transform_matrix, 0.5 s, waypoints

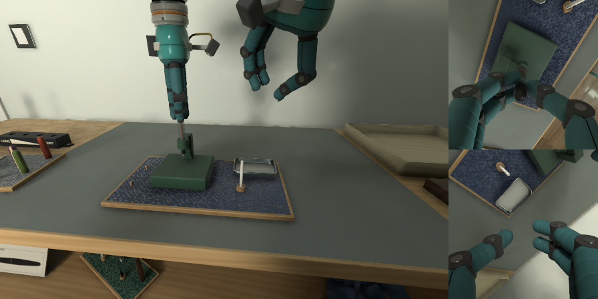R 531 -15 1020, 49 11 -87, 52 76 39, 22, tips 0 -21 146, 12 19 147, -12 19 147. L 566 155 961, 0 0 -100, -92 -39 0, 5, tips 0 11 146, 12 -11 146, -12 -10 147. Base. Head 8 25. Camera 199 13 1056, 90 13 -42, 14 -99 0
right matrix: -0.704 0.516 0.488 0.531 0.636 0.763 0.111 -0.015 -0.316 0.389 -0.866 1.020; gripper: 0.022; thumb: 0.000 -0.021 0.146; index: 0.012 0.019 0.147; middle: -0.012 0.019 0.147
left matrix: 0.387 -0.922 0.003 0.566 -0.922 -0.387 -0.002 0.155 0.003 -0.002 -1.000 0.961; gripper: 0.005; thumb: 0.000 0.011 0.146; index: 0.012 -0.011 0.146; middle: -0.012 -0.010 0.147
base: 0.000 0.000 0.000
head: 0.140 0.435

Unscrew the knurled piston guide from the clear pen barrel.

right matrix: -0.700 0.521 0.488 0.531 0.642 0.759 0.110 -0.015 -0.313 0.390 -0.866 1.020; thumb: 0.000 -0.020 0.146; index: 0.012 0.020 0.147; middle: -0.012 0.020 0.147
left matrix: 1.000 -0.031 0.003 0.569 -0.031 -1.000 0.001 0.153 0.003 -0.001 -1.000 0.961; gripper: 0.000; thumb: 0.000 0.003 0.142; index: 0.012 -0.004 0.144; middle: -0.012 -0.005 0.144
